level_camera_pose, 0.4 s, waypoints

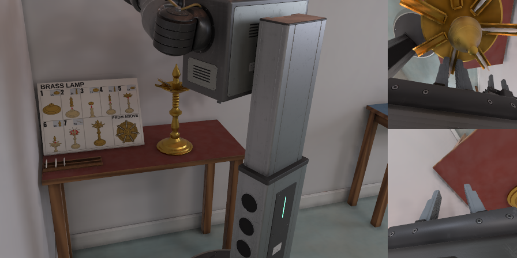R 150 630 1723, -15 95 28, -14 26 -96, 46. L 7 490 1507, 4 100 0, 11 0 99, 13. Base. Camera 1496, 2 42 91, 100 -4 0
R537658681485595528486526404046 L502623627504600500511500599013 B500500500

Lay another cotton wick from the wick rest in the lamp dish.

L499606618
